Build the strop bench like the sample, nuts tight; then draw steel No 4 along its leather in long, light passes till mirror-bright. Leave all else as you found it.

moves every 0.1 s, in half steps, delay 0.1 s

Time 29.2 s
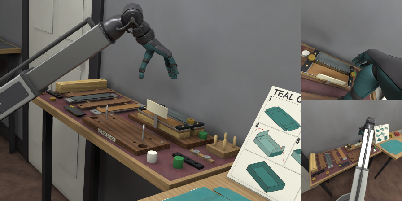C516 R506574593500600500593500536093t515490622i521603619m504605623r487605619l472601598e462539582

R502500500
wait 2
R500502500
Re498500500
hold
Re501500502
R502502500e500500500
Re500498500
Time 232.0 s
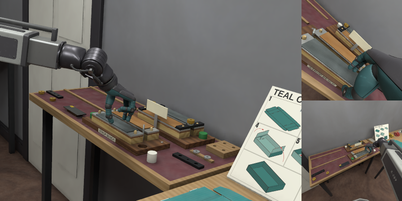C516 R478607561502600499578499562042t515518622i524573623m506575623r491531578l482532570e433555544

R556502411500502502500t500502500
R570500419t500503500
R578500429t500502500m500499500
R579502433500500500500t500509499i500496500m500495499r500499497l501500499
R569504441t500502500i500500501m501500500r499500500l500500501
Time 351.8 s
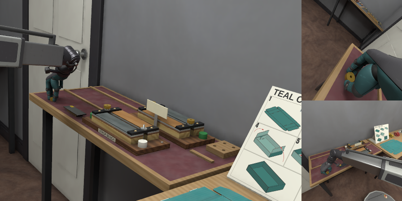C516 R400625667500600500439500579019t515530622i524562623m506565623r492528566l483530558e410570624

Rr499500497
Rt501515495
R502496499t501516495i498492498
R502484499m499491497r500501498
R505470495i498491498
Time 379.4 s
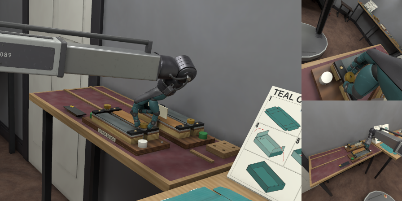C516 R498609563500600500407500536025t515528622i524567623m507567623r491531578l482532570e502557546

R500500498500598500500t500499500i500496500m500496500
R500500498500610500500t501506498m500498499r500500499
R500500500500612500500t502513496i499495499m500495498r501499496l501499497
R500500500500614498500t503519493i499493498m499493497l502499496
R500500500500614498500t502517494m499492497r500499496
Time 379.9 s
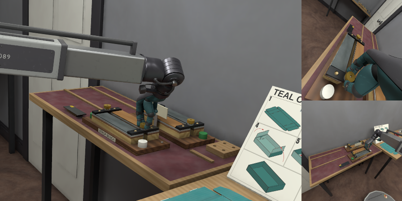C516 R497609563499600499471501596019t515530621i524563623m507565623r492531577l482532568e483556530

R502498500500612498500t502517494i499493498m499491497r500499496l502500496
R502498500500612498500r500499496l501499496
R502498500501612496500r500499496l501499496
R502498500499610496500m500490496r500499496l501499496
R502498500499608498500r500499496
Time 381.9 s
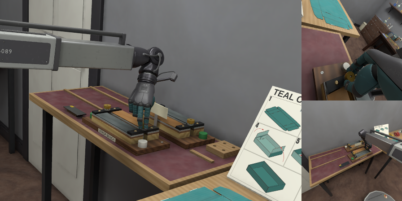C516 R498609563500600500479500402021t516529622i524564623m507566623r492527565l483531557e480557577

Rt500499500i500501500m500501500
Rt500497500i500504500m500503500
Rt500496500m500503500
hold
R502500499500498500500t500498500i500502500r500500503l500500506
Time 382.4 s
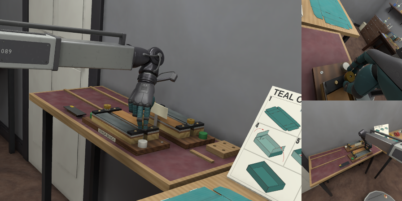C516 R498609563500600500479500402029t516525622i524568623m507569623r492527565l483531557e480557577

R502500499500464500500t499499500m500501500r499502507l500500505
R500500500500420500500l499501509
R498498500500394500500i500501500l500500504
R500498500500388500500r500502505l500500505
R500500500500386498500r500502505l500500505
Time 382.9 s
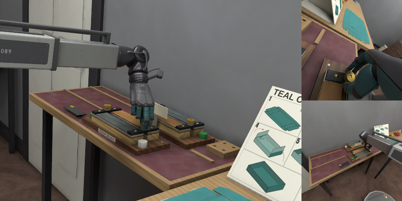C516 R498609563499600500546500411031t515524622i524570623m507570623r492530573l482531565e463556571

R500500500500386498500r500501503
R500498500502388499500r500501502
R500498498502388499500l500501502
R499498498502388499500
R500498498502390499500
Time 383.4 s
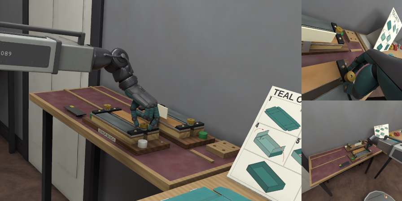C516 R497610564498600499600502495031t515524622i524570623m507570623r492531578l482531570e450556549

R500498498502394499500l500501501
R503498497502398499500
R503498497502396499500
R502498499502390499500
R502498499504388501500
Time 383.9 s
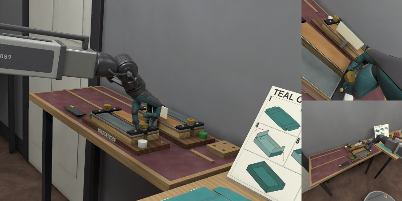C516 R497610563500600498560502580031t515524622i524570623m507570623r492531578l482532570e461556531

R504498499504388501500
R504498499502388500500
R502500499501388502500
R502500499501388502500
R504498499501386502500
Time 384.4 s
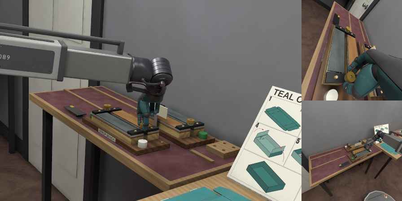C516 R497610563501600500462501592031t515524622i524570623m507570623r492531578l482532570e487557532

R502498499500386502500
R502500499500388502500
R502500500500412502500t500504500i500497500m500496500
R502498500499456504500t500505500i500495500m500495500
R502498500498512501500t500505500i500495500m500495500
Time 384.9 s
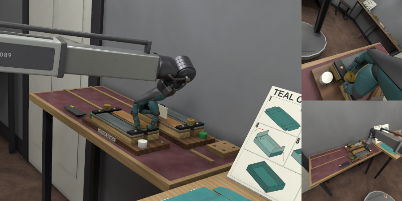C516 R498609563500600501406500535025t515527622i524568623m507567623r492531578l482532570e502557547

R500500498498566500500t500505500i500495500m500495500
R500500498500600500500t500502500m500499500
R500500498502612500500t501507497i499497499m500497498r500500499l501500499
R500500500502614500500t503514495i499495499m499493497r500499496l501499496
R500500500502614500500t503518493i499493498m499490496l502499496
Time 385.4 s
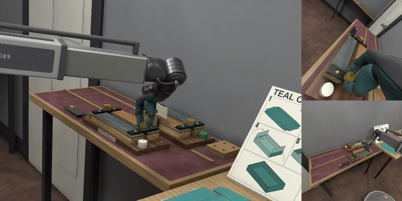C516 R498610563500600499464501593019t515530621i524564623m506566623r492531577l482532569e488557532

R500498500500612498500i499493498r500499496l502499496
R500498500500612498500t502517494i499492498m500490496r500499496l502500496
R502498500500612498500r500499496l501499496
R502498500500614498500r500499496l501499496
R500498500500610498500r500499496l500499496
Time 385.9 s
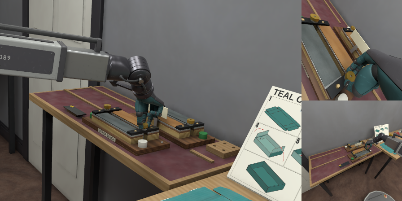C516 R498610563498600499562502578018t515531621i524563623m507565623r492530571l484530562e461556531

R500498500500606498500r500499496
R502498500499604498500m499489496r500499496l500500498
R502498500499604498500i498492498r500499496l501501498
R502498500499608498500
R502498499498610500500
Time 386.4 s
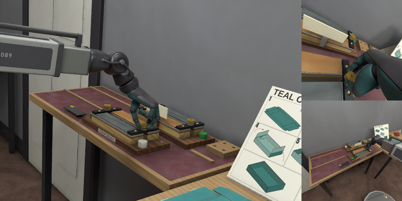C516 R498610564499600501600501493018t516531621i524563623m506565623r492528566l484531558e449556548

R502498499498612500500r500500497l500500499
R502498499496612499500
R502498499498612500500
R502498499498614501500
R503498497498612501500
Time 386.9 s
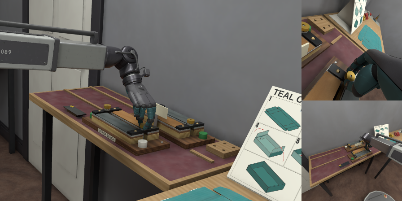C516 R498610564500600501544501410018t516531621i524563623m506565623r492528564l483531556e463557571

R503498497500610502500t500516494r499501498
R501498496500598502500t500511497i499495499m500494498r500501499
R500498498500556502500t500503500i500499500m500499500r500500499
R500498498500506502500t501500500i500501500m500501500r500499500
R500500498500448502500i500501500
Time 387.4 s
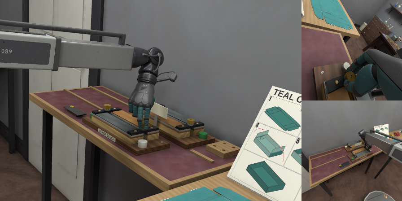C516 R498610563500600500482500402020t516529622i524564623m506566623r492528564l483531556e479557577

R500500498500406500500t500500499i500501500m500501499
R500500500502390500500t500500499i500502500
R500500500500386500500t499497499i500504500m500504500
R500500500500386498500t499497500i500504500
R500498500500386498500i500502500
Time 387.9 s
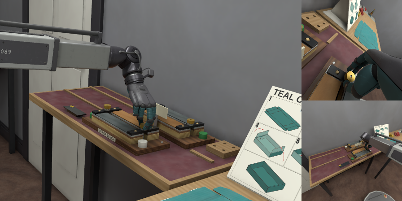C516 R498610564499600500570501428027t516527621i524568623m506569623r492528565l483531556e457557566

R500498498502386499500i500501500r500500503l500499504
R500498498502394499500t499502500i500497500m500498500r499504513l499502515
R500498498503420497500t499505500i500495500m500495500l499502514
R502498499501462496500i500495500
R502500499500528498500t500504500i500495500m500495500
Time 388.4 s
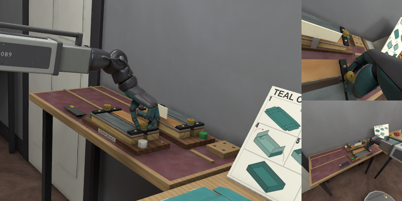C516 R498610563500600499600500497022t515528622i524565623m506566623r491531578l482532570e449556548

R502502500502584500500t500502500i499498500m500499500
R504500501500608500500t501508497i499496499m500496498r500499498l501500499
R502500499498612500500t502514495i498492498m500492496r500499496l501499496
R502500499498612500500t502516494i498491498m500491496l502499496
R502498499500614500500t502516495i498490498m499490497r500499496l502499496
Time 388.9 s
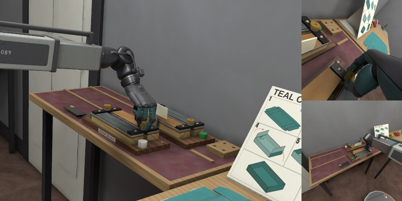C516 R498610564500600500559500419019t515531621i524564623m506565622r492531575l482531567e459557568

R502498499500612502500m499491497r500499496l502500496
R503498497500604502500t501511497i499494499m500494498r500499498l501500498
R500498498500580502500t500503499i500499500m501499499r500500501l500500501
R500498498500552502500t501500500i500501500m501501500r500501502
R500498498500524502500t502500500i500502500m500501500l499500503
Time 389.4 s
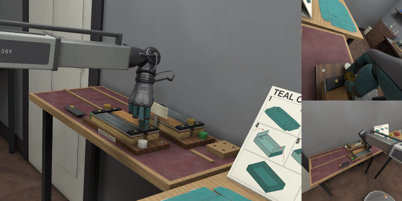C516 R498610563500600500482500402021t513529622i524564623m507565622r492530574l483531565e479557577

Rt502500500m500502500
Rt502500500i500501500
Rt501497499i500504499m500504499
Rt501497499i500503500m500502500
hold
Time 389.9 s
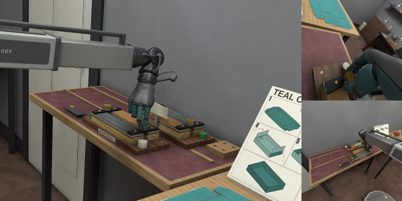C516 R498609563500600500479500402028t515526621i524568623m507569622r492531575l482531566e480557577

R502502499i500502500m500501501r500500501l500501502
Rt500500501r500500502
Rt500500501l500501502
R500500498i500501500m500501500l500501502
Rt500499500r500500501l500501502
Rl500501502
R500492498
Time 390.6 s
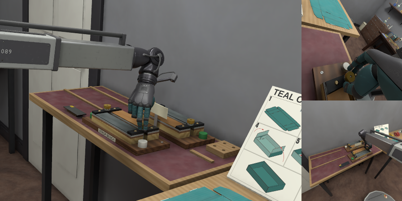C516 R498610563500600500479500402031t515525622i524570623m507570623r492531578l482532570e480557577

R500482498
R502476499
R502474499
R502480499
hold
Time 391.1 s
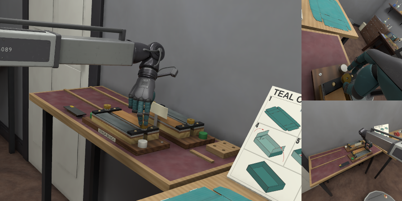C516 R498604563500600500479500402031t515524622i524570623m507570623r492531578l482532570e480552577

hold
hold
Rt500498500i499503500m500499500
Rt500490502i498513500m499491497
Rt500478502i496524498m498478484
Rt500471500i494528496m499472473
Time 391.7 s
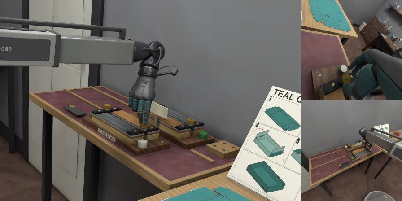C516 R498604563500600500479500402042t515515624i522583623m505560618r492531578l482532570e480552577

Rt500475498i494521495m501477470
Ri495511497m501489484
Rt500494499m501495492
Rm501498495
Rt500501500i500499500
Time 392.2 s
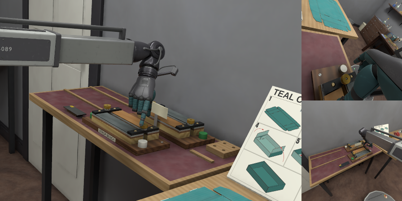C516 R498604563500600500479500402066t515490622i515604618m506537590r492531578l482532570e480552577

Rt500505500i500496501m500499497
Rt500508500i500493502
R500500500t500510500i500491503
Rt500511500
Rt500511500i500494502
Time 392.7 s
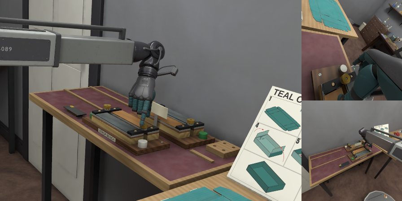C516 R498604563500600500479500402049t515501622i515594621m506536587r492531578l482532570e480552577

Rt500511500i500494501
Rt500509500i500492501
Rt500507500i500490501
Rt500505500i499491501
Rt500504500i499491501
